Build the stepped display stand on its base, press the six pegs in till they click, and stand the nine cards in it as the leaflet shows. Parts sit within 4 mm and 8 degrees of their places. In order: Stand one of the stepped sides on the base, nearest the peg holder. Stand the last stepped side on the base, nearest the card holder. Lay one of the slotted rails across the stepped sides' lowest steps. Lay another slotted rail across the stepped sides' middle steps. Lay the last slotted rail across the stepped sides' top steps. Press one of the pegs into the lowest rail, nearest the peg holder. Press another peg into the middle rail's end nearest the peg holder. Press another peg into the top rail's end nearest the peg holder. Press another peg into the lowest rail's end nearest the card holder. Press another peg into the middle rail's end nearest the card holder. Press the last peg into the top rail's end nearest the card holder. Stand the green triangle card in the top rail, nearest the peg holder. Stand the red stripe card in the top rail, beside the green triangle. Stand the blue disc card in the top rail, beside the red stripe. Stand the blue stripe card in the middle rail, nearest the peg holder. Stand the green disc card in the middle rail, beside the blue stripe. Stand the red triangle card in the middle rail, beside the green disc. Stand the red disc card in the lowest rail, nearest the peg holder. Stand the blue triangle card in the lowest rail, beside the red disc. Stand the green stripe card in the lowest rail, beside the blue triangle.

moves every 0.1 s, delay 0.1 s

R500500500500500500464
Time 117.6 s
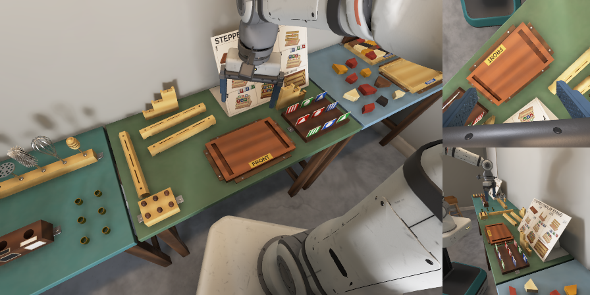C557 R519597347500600501402500517110e545511262

R495501504
R486502511500499500500
R475504522501497500500
R465506530502494500500
R459507535502491500500
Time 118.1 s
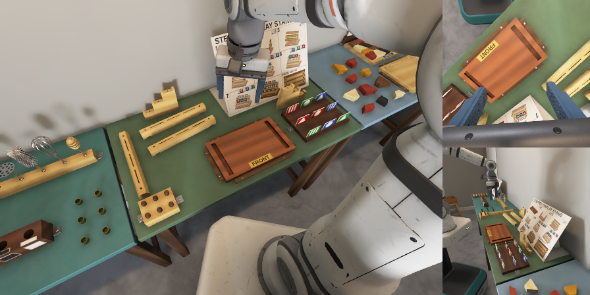C557 R514598352500600501401500516083e543511267

R456507538503489500500
R455507539504488500500
R455507539504488500500
R455507539504488501500
R455508539504487501500
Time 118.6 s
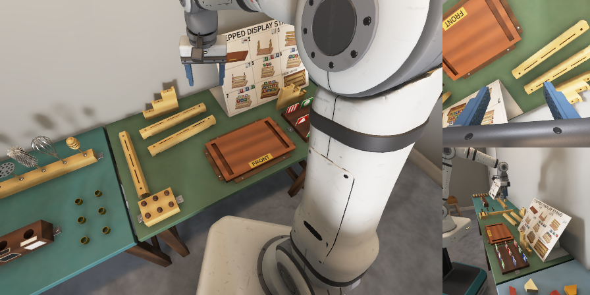C557 R489602372500600506400500495074e531517287

R455508539504487501500
R454508539504488501500
R455511538504488501500
R457515537504487502500
R460524534504487502500
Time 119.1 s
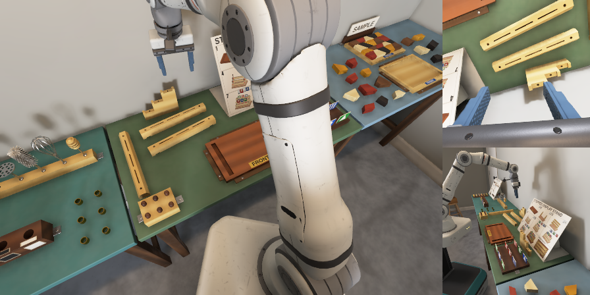C557 R466606392497599512404500473074e517528306

R465534531504488502500
R473541523503490501500
R483543515502493501500
R492537508502496501500
R497528503
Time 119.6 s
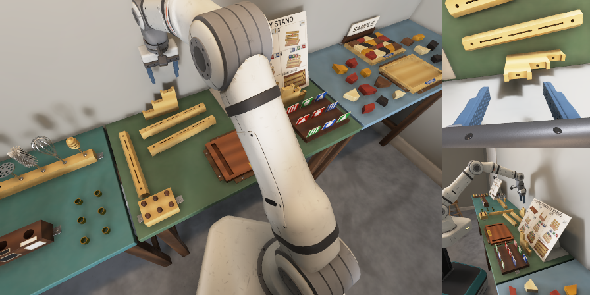C557 R453623403493599515409500458074e506543319

R499516500
R500506500
hold
hold
R500502500
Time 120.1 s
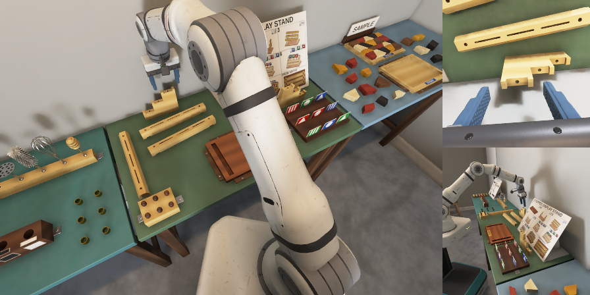C557 R452631404492598516410500457074e505546321

R499511501
R498522502
R497530504
R497531505
R498526504
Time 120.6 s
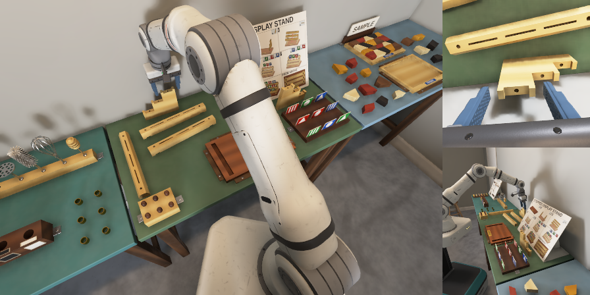C557 R451638405492598516410500457074e503549323

R499518503
R500509501
hold
R500500500500499501500
R500500500500499501460
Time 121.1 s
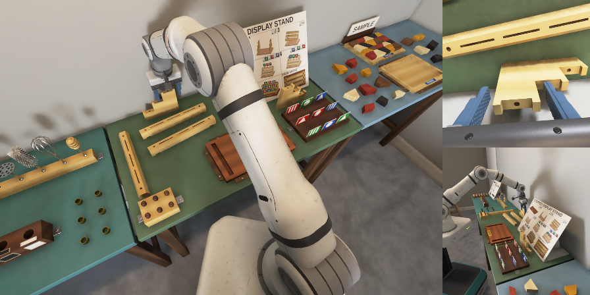C557 R450647407492598516410500456074e502553326

R500500500500500500460
R500499500500500500460
R500499499500500500460
R500500500500500500460
R500500500500500500490
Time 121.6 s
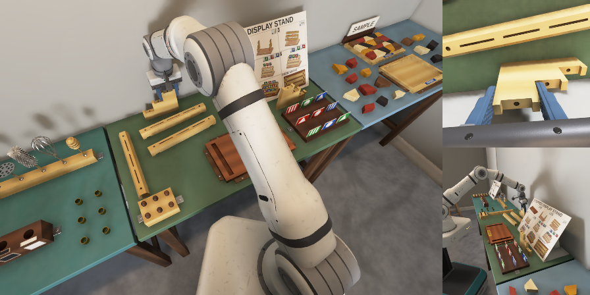C557 R450647407491598516410499456054e502553326

R500500500500500500490
R500500500500500500490
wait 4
R501490499
R503479497500498500500
R510471488499490500500
R517472477498482499500
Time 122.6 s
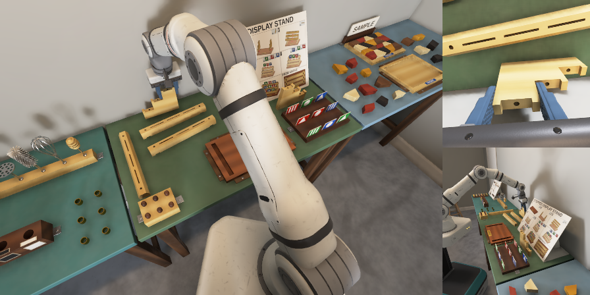C557 R451643406491598516411500455054e503551324

R523477471497475499500
R526485468497471499500
R527492467497469498500
R527495466497469497500
R527496465497469497500
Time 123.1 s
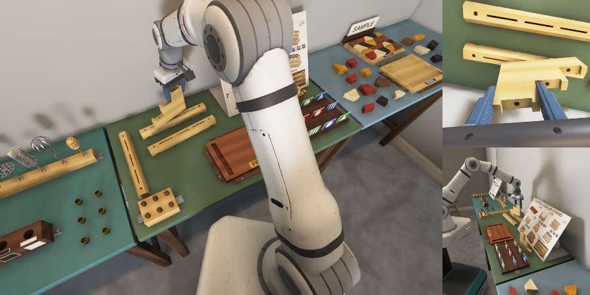C557 R462634392488599508438499422054e512537315

R529498466497469497500
R529499466498469497500
R528499466498470497500
R528499467498470496500
R528499467499469496500
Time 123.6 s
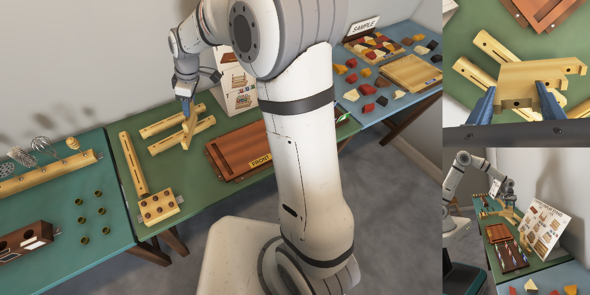C557 R476633375492600499488498401054e520527305

R528501467499469496500
R528503467500470497500
R527507470500476497500
R524510473500483498500
R515513482500491498500
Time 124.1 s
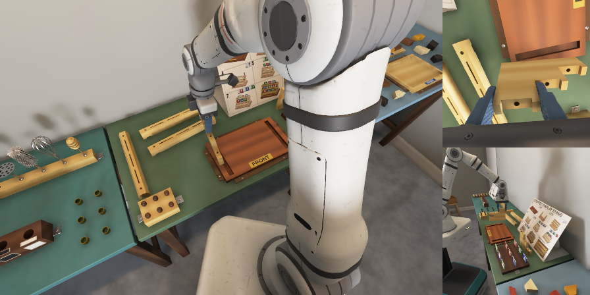C557 R491634358500600497539497408054e526520295

R507515492500496499500
R501510498
hold
hold
hold
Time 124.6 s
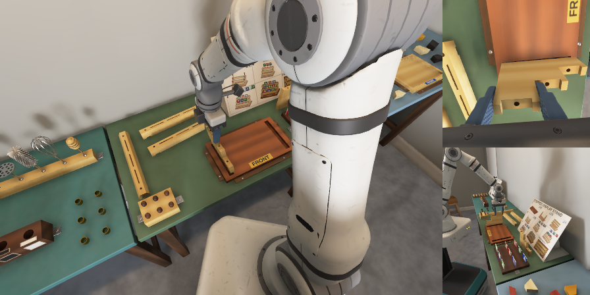C557 R495640354502600497547497412054e527520294

R500500500
R500502499
R500504499
R499506499
R499506499
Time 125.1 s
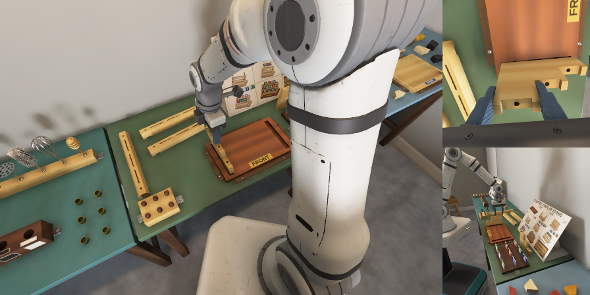C557 R495641353502600497546497412054e526520294

R500505499
R499503500
R497502501
R497501502499500501500
R500501502498500503500
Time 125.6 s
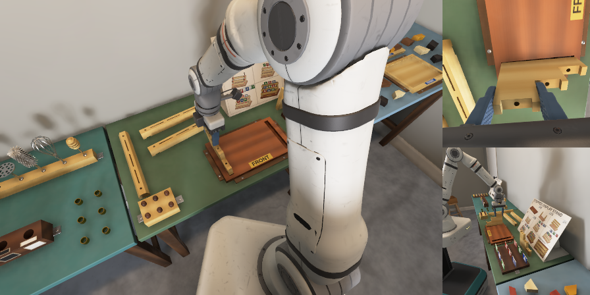C557 R494643353502600497546497411054e525521296

R502502503497500505500
R503503503498500506500
R503503502498500506500
R503502502499500505500
R503502501499500505500
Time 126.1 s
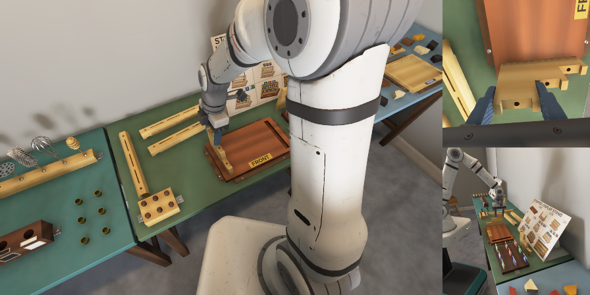C557 R495644355493600493547497412054e527522298

R504502500500500505500
R504502499500500505500
R504502499501500505500
R503502499
hold
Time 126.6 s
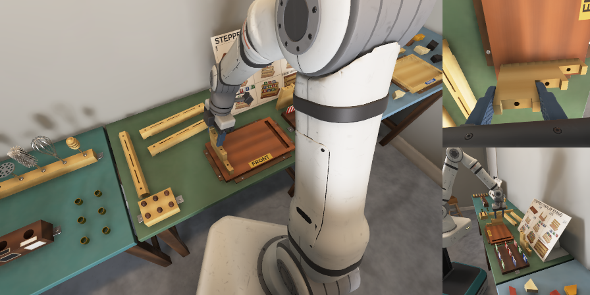C557 R497646354485599493547501412054e530521299

hold
R501501500500500500514
hold
hold
hold
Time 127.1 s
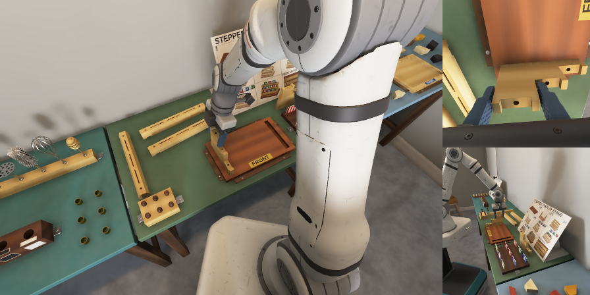C557 R497646354484598493547501412058e530521299

hold
hold
hold
R500489500
R501478500
R506465504
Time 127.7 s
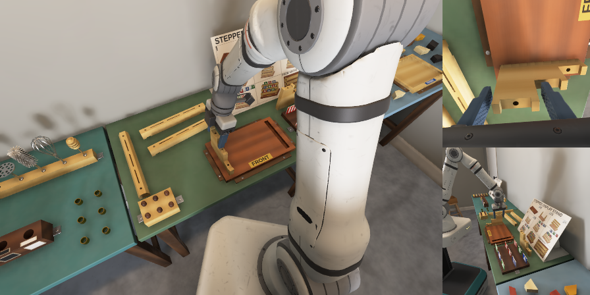C557 R498645354484599493547501412068e531521298

R513461510500500500480
R526468522500500499500
R537480530501499498500
R544490535501499497500
R546494536501500497500
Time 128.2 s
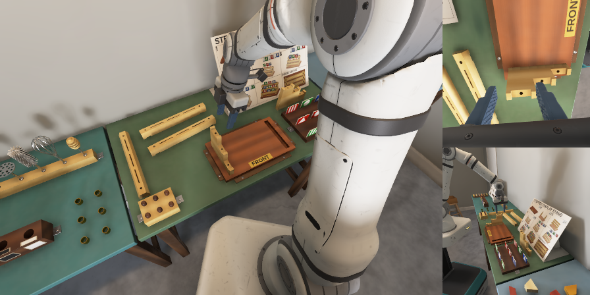C557 R507629362485599494547501412049e536518293

R546498536501500497500
R545499537502499496500
R545500536502499496500
R545499536502500496500
R546500536502500497500
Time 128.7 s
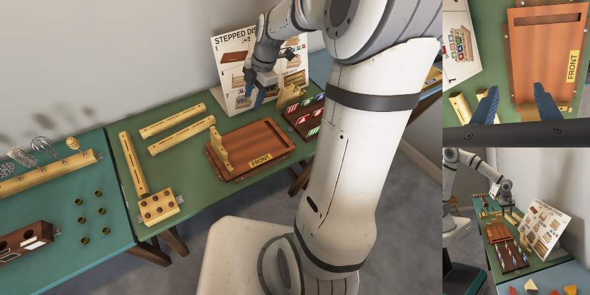C557 R528627379490599496548501412048e542522303

R546499537502500497500
R546499536502499497500
R546500536502499496500
R545501536502500496500
R544503535502500497500
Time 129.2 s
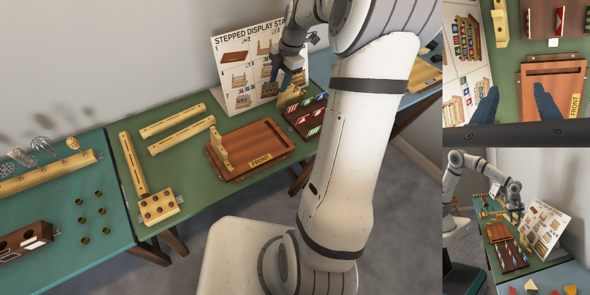C557 R554627400496600499549501413048e550530316

R540507532502500498500
R534511527
R521513517501500499500
R509514508
R502509502
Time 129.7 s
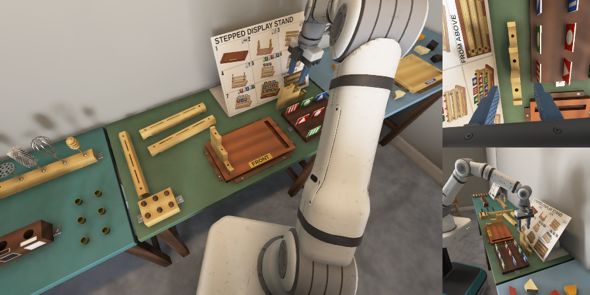C557 R572631414499600500549501413048e558541328

hold
hold
hold
hold
hold
R498510499
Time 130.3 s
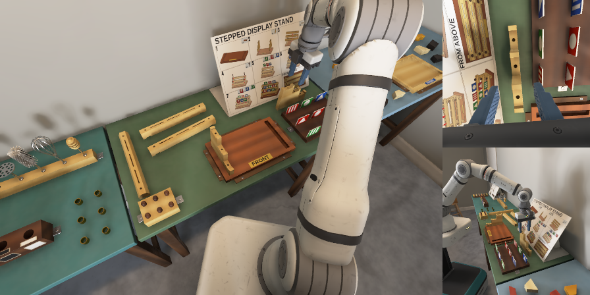C557 R573633415500600501549501413048e559542329

R497520498
R498529498
R500530500
R500531500
R500529500
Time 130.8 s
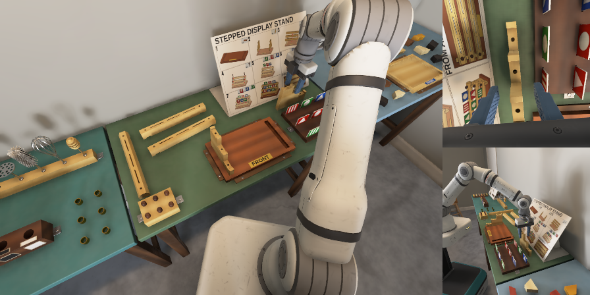C557 R572645415500600501549501413048e559545332

R500523499500499499500
R500516500
R500508500500500500500
hold
hold
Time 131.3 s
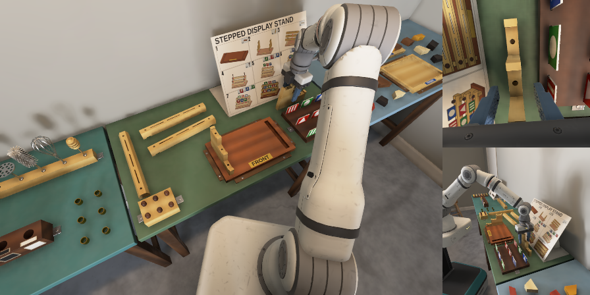C557 R572654415500600501549500413048e559549335

R500499499500500500460
R499500500500500500460
R500500500500500500460
R500500500500500500461
hold
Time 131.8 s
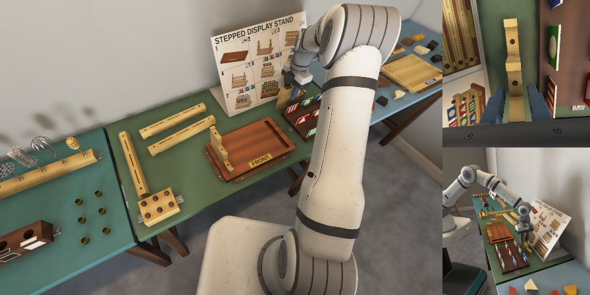C557 R572654415500600501549500413030e559549335

hold
hold
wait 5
R500490500
R500479499500502500500
R498467497501510500500
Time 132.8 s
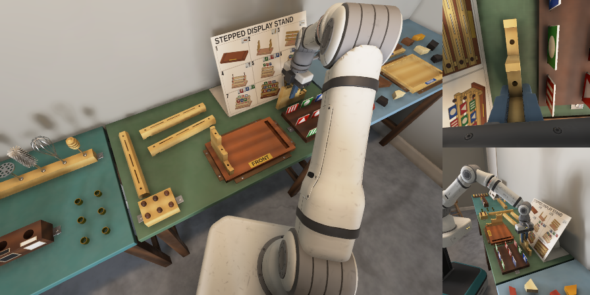C557 R572652415500600501549500413016e559549334

R496463493502519500500
R492463488503526500500
R490468482503529500500
R487476477503530500500
R484483473503530500500
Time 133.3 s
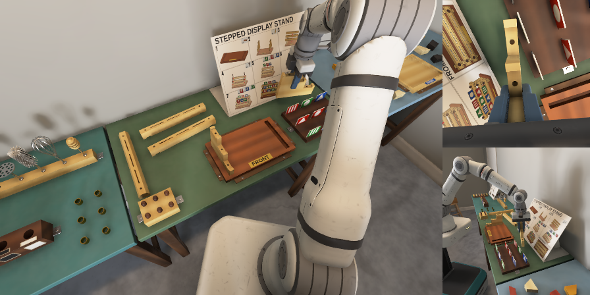C557 R570636410501600504517504402016e557538325

R482491470503530499500
R482495468503530498500
R483498468503531498500
R482499467502531498500
R482502467502530498500
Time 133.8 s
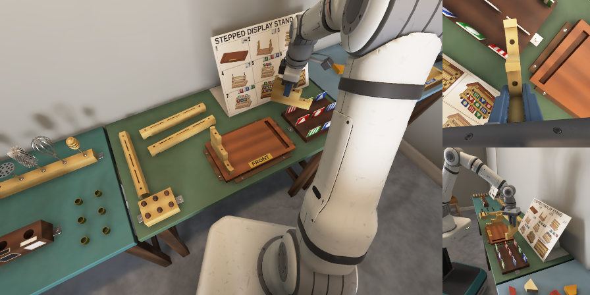C557 R560631393507599509459511410016e551526310

R483505468502530498500
R484511470502530498500
R486518473501530497500
R489525480500525497500
R493529486500518498500
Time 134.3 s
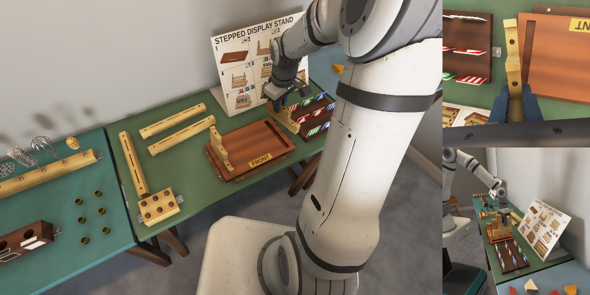C557 R552637378515599507419517443016e546521302

R497526493500510499500
R499519497500504500500
R500510500
hold
hold
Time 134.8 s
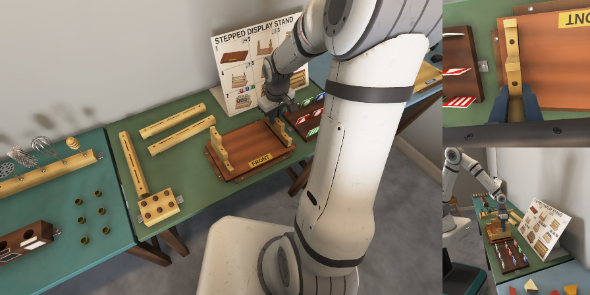C557 R551648376517598505413517454016e544524307

hold
R500500500
R500502501
R500504501
R500505501
R499504501
R497502502
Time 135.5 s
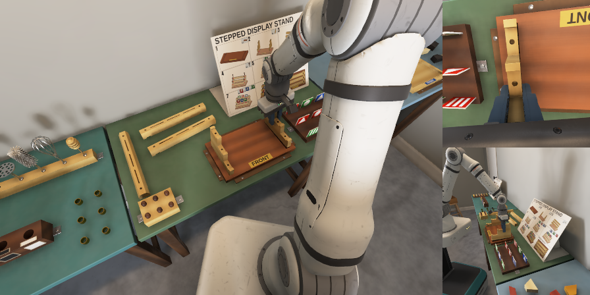C557 R551649376517598505413517454016e544525308

R498501502500500501500
R500502502498500504500
R501503502497500507500
R502504502497500507500
R502504502498500507500
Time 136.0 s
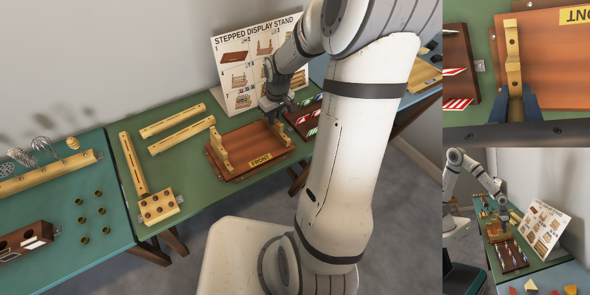C557 R551650377513599502412512454016e545526311

R502504501499500507500
R502504500500500506500
R502504499501500506500
R502503499501500505500
hold
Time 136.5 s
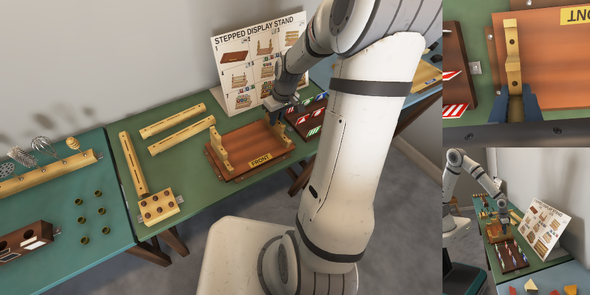C557 R552652377502600501412502453016e549527312

hold
hold
R500500500500500500516
hold
hold
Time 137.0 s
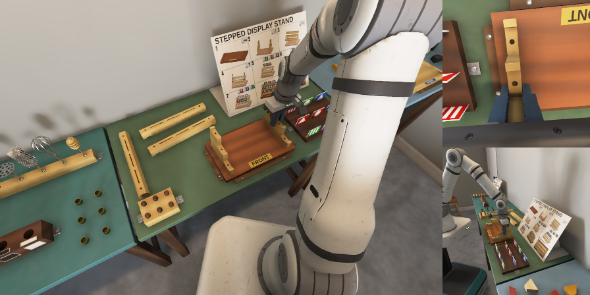C557 R553653377499600501412500453016e549527312

hold
hold
hold
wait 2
R500489499
R500477499
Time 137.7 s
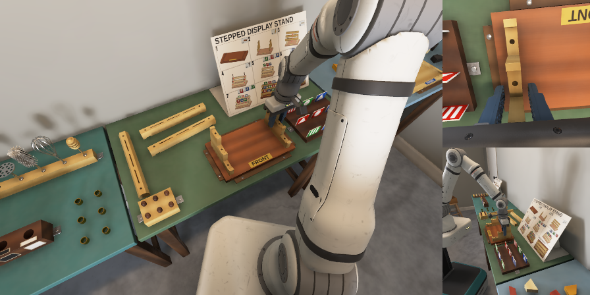C557 R553653377499600501412500453032e549527312

R500461500
R496454500500501500524
R479461501500506500500
R460475501500513500500
R448490501499520500500
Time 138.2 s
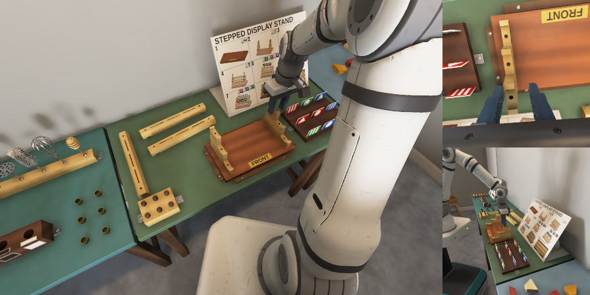C557 R547634377499600501409500458040e547521302

R446498501499526500500
R447502501500529500500
R447503501500529500500
R447504501500529501500
R448504501500529501500
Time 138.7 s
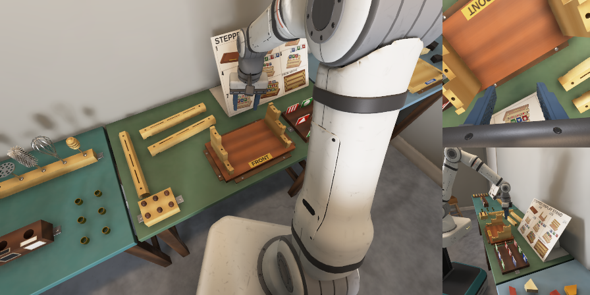C557 R520633377500600501400500504056e537522302

R448504501500529501500
R447504501500529501500
R448506501500529500500
R449510501500530500500
R450515501500530501500
